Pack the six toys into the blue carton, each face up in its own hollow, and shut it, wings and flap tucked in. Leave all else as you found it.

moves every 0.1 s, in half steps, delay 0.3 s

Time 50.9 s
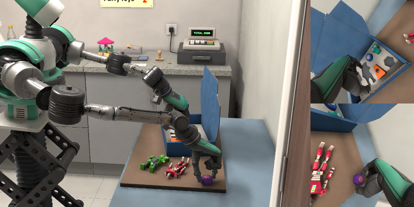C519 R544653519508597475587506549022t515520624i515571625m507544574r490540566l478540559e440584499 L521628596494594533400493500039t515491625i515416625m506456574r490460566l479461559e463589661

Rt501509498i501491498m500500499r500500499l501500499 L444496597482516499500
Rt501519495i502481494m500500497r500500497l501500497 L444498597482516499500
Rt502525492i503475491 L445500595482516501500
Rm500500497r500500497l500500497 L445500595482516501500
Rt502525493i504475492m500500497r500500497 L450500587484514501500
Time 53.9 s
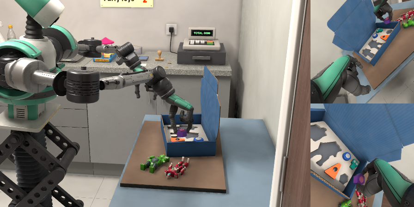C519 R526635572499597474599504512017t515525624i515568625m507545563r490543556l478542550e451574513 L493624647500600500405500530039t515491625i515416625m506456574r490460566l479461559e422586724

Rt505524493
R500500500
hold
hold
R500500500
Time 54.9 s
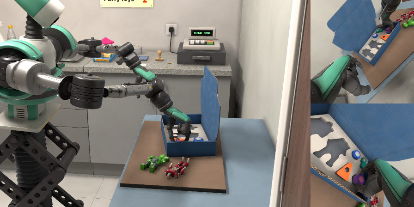C519 R525647575498597474600504508017t516524624i517568625m507545563r490543556l478542550e452580516 L493624646500600500405500530039t515491625i515416625m506456574r490460566l479461559e422586724

R500508500
R500508500
R500500500
hold
hold
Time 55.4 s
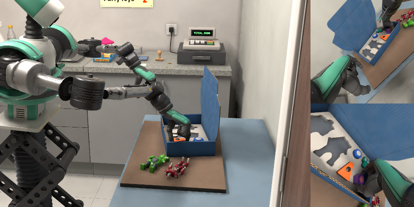C519 R525649575498597474600504508017t515525624i516568625m507545563r490543556l478542550e452581517 L493624646500600500405500530039t515491625i515416625m506456574r490460566l479461559e422586724

hold
hold
hold
R498492502
R498488502
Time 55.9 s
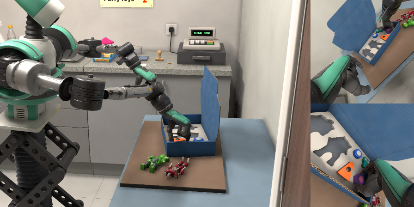C519 R525649575498597474600504508017t517524624i516568625m507545563r490543556l478542550e452581517 L493624646500600500405500530039t515491625i515416625m506456574r490460566l479461559e422586724

R500486500
R500488498
Rt501525493
hold
hold
R500502500
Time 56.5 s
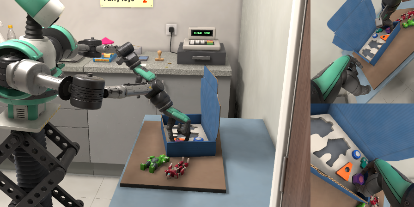C519 R525646575498597474600504508017t517524624i516568625m507545563r490543556l478542550e452580516 L493624646500600500405500530039t515491625i515416625m506456574r490460566l479461559e422586724

R500504498
R502508498
R502510498
R500512500
R500510500
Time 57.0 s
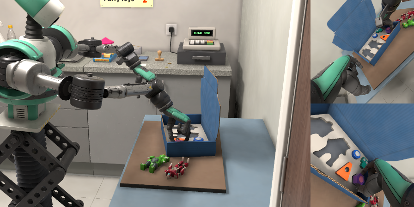C519 R525647575498597474600504508017t516524624i516568625m507545563r490543556l478542550e452580516 L493624646500600500405500530039t515491625i515416625m506456574r490460566l479461559e422586724

R498512500
R500500500
R500498498
hold
hold
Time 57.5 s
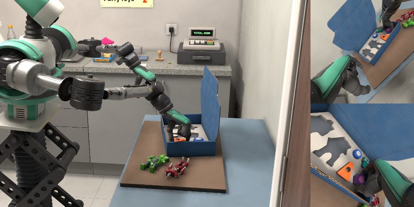C519 R525649575498597474600504508017t516524624i516567625m507545563r490543556l478542550e452581517 L493624647500600500405500530039t515491625i515416625m506456574r490460566l479461559e422586724

hold
hold
R498496500
R498494498
R498490498
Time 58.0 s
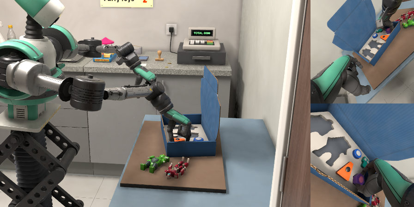C519 R525649575498597474600504508017t516524624i516568625m507545563r490543556l478542550e452581516 L493624646500600500405500530039t515491625i515416625m506456574r490460566l479461559e422586724

R500490500
hold
hold
hold
hold
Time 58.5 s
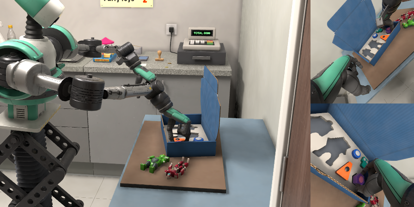C519 R525647574498597474600504508017t516524624i516568625m507545563r490543556l478542550e452580516 L493624646500600500405500530039t515491625i515416625m506456574r490460566l479461559e422586724

R500502500
R502506500
R502510500
R500512500
R498512500
hold
R500498498
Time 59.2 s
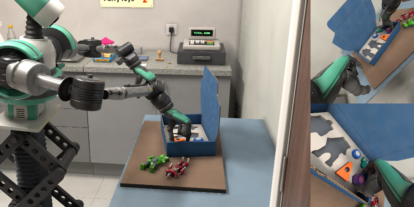C519 R525648575498597474600504508017t516524624i516567625m507545563r490543556l478542550e452581516 L493624646500600500405500530039t515491625i515416625m506456574r490460566l479461559e422586724

hold
hold
hold
hold
hold
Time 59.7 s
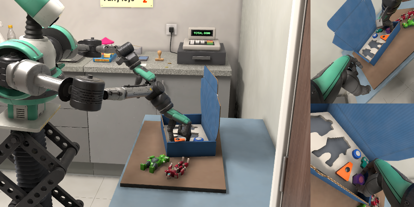C519 R525648574498597474600504508017t516524624i516567625m507545563r490543556l478542550e452581516 L493624646500600500405500530039t515491625i515416625m506456574r490460566l479461559e422586724

R498500500500502500500
R498498500
R498494502
R498492500
R500494500
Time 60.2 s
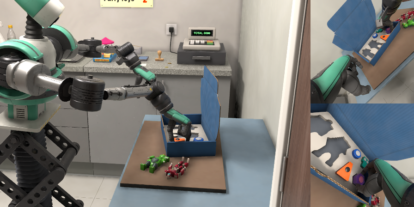C519 R525648574498597474600504508017t516524624i516567625m507545563r490543556l478542550e452581516 L493624646500600500405500530039t515491625i515416625m506456574r490460566l479461559e422586724

hold
hold
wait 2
R498500502
R498502502
R498506502
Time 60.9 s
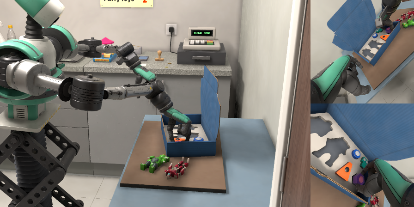C519 R525647575498597474600504508017t516524624i516567625m507545563r490543556l478542550e452581516 L493624646500600500405500530039t515491625i515416625m506456574r490460566l479461559e422586724

R500508500
R500510500
R500508500
hold
hold
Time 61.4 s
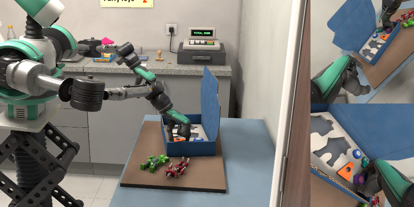C519 R525649575498597474600504508017t516524624i516567625m507545563r490543556l478542550e452581516 L493624646500600500405500530039t515491625i515416625m506456574r490460566l479461559e422586724

hold
Rt501513497i501487497
Rt500501500i500499500
Rt500499500i500501500
Rt500498500i500501500
Rt500498500i500501500
Rt500498500i500502500
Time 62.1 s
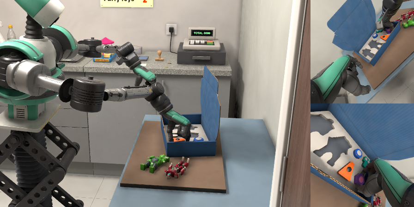C519 R525650575498597474600504508019t515523625i516569626m507545563r490543556l478542550e452582517 L493624646500600500405500530039t515491625i515416625m506456574r490460566l479461559e422586724

Rt500497500i500503500
Rm500499503r500499502l500499501
Rt500499500i500502500m500499506r500500504l500498505
Rm500500506r500499504l500499504
Rm499500506l501498504
Rm499500505r500497504l501499504
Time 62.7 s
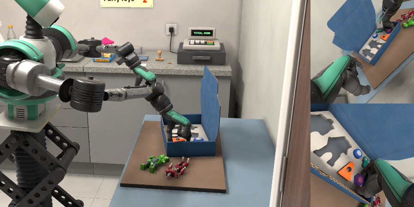C519 R525650575498597474600504508025t515519625i516573626m507545564r490543557l478542551e452582517 L493624646500600500405500530039t515491625i515416625m506456574r490460566l479461559e422586724

Rr500498505l501499504
Rt500501500i499501500m500500502
hold
R500490500t500496500i500504500m500500501r500500501l500500501 L501500494
R500474500t500496500i500504500 L501502482
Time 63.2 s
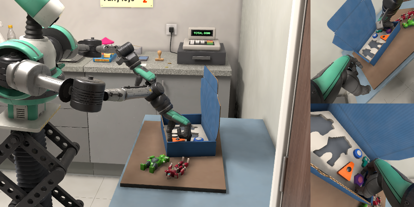C519 R525650575498597474600504508025t515519625i516574626m506544573r490540564l479539558e452582517 L493624646500600500405500530039t515491625i515416625m506456574r490460566l479461559e422586724

R497446491502500500500 L504508464
R493420479504502501500 L505514444
R489402456506506501500e479454454 L506516424
R480398432508508501500 L508516408
R475412411510510500500 L510518398
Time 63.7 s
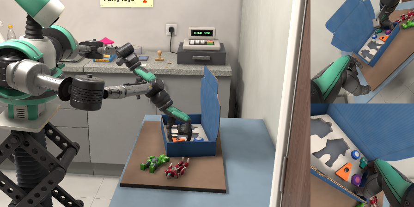C519 R525644574498597474600504508030t515516625i515578626m506544574r490540566l479539560e452580515 L493625643500600500405500530039t515491625i515416625m506456574r490460566l479461559e425589722

R470442394512512500500 L509520392
R468470384512512500500 L509518392e564528413
R468488384512512498500 L510518394e558520412
R467496386512512498500 L510518396e551518409
R465500385512514498500 L508520396e543518406
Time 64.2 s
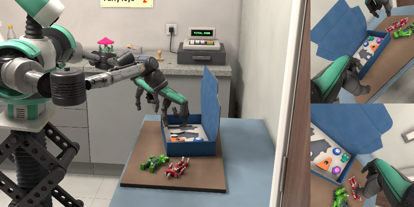C519 R519621556497598483600503500031t515516625i515578626m506544574r490540566l479539560e440571498 L495630618500600500405499530039t515491625i515416625m506456574r490460566l479461559e443600704

R468500392512514498500 L510518394e535512404
R472500405510512498500 L510518394e527508403
R479498426508508499500 L510518396e521504402
R484500449504506499500 L510520396e515500403
R490500472 L510520396
